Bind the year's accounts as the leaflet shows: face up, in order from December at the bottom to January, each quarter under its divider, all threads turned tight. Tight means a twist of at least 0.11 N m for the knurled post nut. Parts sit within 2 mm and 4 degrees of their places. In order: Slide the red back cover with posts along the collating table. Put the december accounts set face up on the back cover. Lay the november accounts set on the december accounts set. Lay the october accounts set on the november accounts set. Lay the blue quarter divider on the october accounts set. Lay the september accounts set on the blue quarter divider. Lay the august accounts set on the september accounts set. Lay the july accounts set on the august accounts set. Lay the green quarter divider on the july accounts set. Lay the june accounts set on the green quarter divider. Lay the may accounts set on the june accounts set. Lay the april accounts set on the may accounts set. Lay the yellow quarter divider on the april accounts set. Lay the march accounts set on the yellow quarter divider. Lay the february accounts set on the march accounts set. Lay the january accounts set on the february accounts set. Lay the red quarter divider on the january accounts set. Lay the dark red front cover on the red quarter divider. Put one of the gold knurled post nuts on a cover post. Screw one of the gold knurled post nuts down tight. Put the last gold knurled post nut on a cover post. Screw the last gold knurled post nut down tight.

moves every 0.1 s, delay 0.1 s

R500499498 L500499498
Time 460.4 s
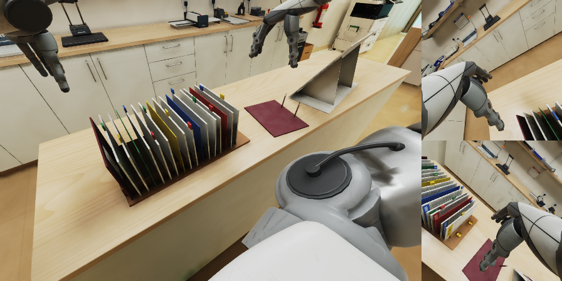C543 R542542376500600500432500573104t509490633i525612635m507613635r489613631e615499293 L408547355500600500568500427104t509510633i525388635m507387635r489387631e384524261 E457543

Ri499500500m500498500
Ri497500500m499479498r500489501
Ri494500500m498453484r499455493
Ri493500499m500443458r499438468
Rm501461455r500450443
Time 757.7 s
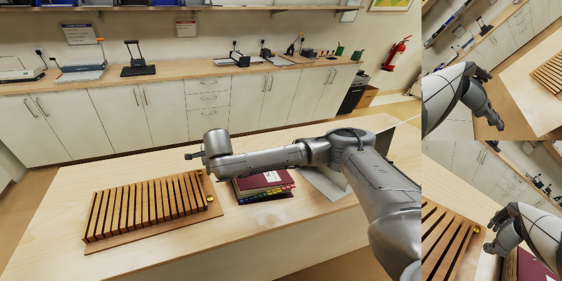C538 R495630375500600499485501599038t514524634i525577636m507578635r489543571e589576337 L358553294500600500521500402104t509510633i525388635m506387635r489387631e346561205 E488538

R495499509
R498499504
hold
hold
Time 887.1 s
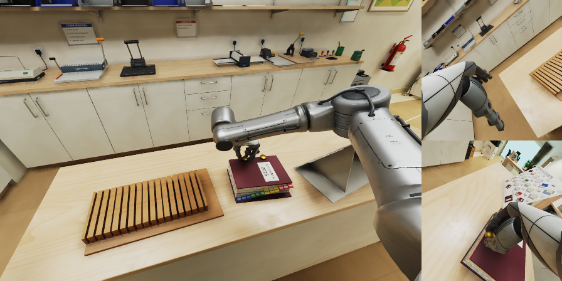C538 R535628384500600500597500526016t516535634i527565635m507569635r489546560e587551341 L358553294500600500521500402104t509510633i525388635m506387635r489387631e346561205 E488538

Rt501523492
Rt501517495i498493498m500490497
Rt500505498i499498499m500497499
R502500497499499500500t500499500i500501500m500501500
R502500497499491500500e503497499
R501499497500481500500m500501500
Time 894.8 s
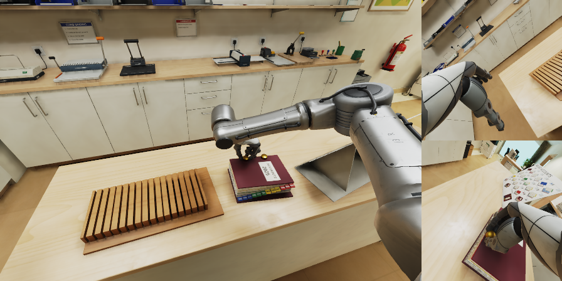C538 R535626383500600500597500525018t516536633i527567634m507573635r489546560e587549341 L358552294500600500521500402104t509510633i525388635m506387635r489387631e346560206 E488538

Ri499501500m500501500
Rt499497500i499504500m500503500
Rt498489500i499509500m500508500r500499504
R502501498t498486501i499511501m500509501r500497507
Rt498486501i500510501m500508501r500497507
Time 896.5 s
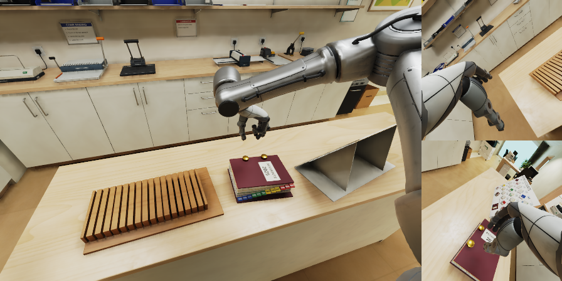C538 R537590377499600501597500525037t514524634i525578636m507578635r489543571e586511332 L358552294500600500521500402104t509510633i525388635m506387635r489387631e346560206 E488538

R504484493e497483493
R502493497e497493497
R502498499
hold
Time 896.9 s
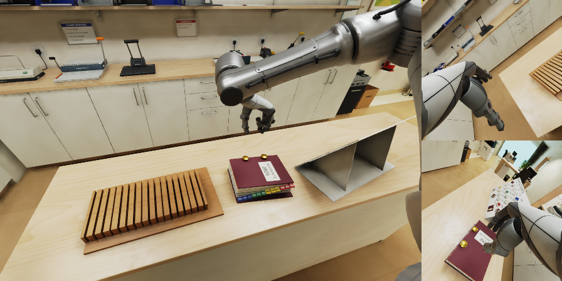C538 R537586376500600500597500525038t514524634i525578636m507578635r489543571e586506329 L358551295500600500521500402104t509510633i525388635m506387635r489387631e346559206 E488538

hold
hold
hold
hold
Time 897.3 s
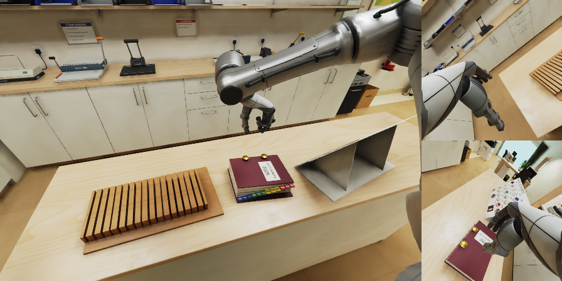C538 R537586376500600500597500525038t514524634i525578636m507578635r489543571e586506329 L358551294500600500521500402104t509510633i525388635m506387635r489387631e346559206 E488538

R501499499
hold
hold
hold
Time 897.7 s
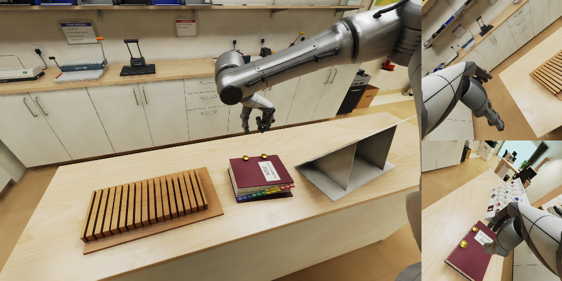C538 R537586376500600500597500525038t514524634i525578636m507578635r489543571e586506329 L358551294500600500521500402104t509510633i525388635m506387635r489387631e346559206 E488538

done
